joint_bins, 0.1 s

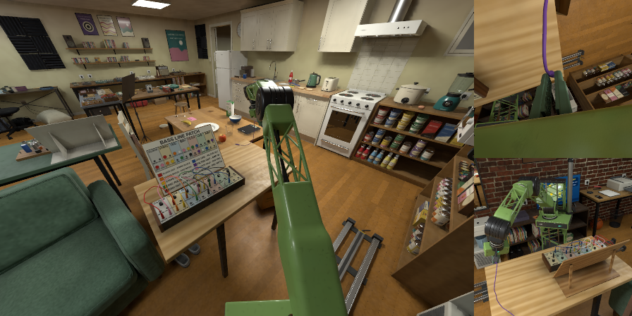R joints -3 52 50 -19 84 -34, 1075 -19 1041, -7 -34 -94, 65 -73 21, 9. Torso joints 554. Base. Head -2 35. Camera 28 192 1493, 82 -3 -57, -3 -100 0

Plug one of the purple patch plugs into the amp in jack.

126 128 119 129 123 128 0 128 128 128 128 128 128
